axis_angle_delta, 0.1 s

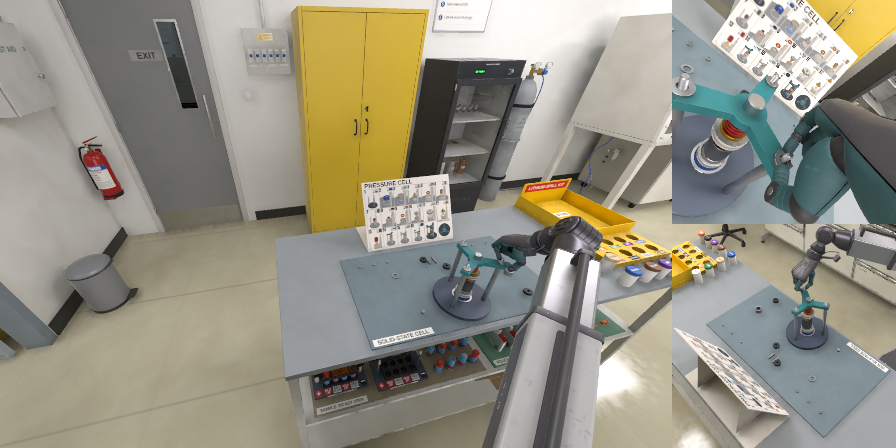R 662 -305 199, 4 1 -100, 96 27 4, 0, tips 17 32 104, 19 62 105, 7 33 75, -8 30 69, -17 31 60. Base. Camera 42 175 757, 82 5 -57, 5 -100 0

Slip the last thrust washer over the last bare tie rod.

position: 0.0 0.0 0.1; gripper: 0.0; thumb: 0.0 -0.1 0.0; index: 0.0 0.1 0.0; middle: 0.0 0.0 0.1; ring: 0.0 0.0 -0.1; little: 0.0 0.0 -0.1
base: 0.0 0.0 0.0
